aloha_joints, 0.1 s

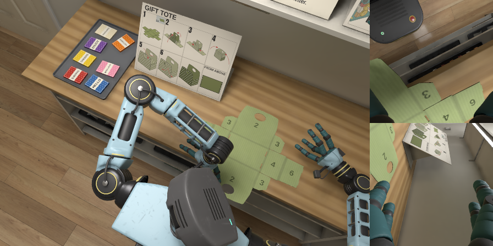R joints 26 70 -34 91 164 -51 -96, 539 -256 957, 45 89 -4, 1 3 100, 112, tips 19 -66 131, 19 66 131, -19 66 131, -19 -66 131. L joints 107 17 -109 121 -78 84 164, 305 58 847, -4 25 -97, 42 88 21, 112, tips 19 93 114, 19 -94 113, -19 -94 113, -19 94 113. Torso joints 603. Base. Camera -18 -29 1929, 38 18 -91, 45 -89 1
[1.875, 0.301, -1.909, 2.110, -1.360, 1.459, 2.857, 1.00, 0.019, 0.093, 0.114, 0.019, -0.094, 0.113, -0.019, -0.094, 0.113, -0.019, 0.094, 0.113, 0.450, 1.225, -0.586, 1.593, 2.860, -0.897, -1.674, 1.00, 0.019, -0.066, 0.131, 0.019, 0.066, 0.131, -0.019, 0.066, 0.131, -0.019, -0.066, 0.131, 0.603, 0.000, 0.000, 0.000]

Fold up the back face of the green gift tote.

[1.875, 0.302, -1.909, 2.109, -1.360, 1.460, 2.856, 1.00, 0.019, 0.093, 0.113, 0.019, -0.094, 0.113, -0.019, -0.094, 0.113, -0.019, 0.094, 0.113, 0.496, 1.172, -0.609, 1.550, 2.810, -0.912, -1.650, 1.00, 0.019, -0.066, 0.132, 0.019, 0.066, 0.131, -0.019, 0.066, 0.131, -0.019, -0.066, 0.131, 0.603, 0.000, 0.000, 0.000]
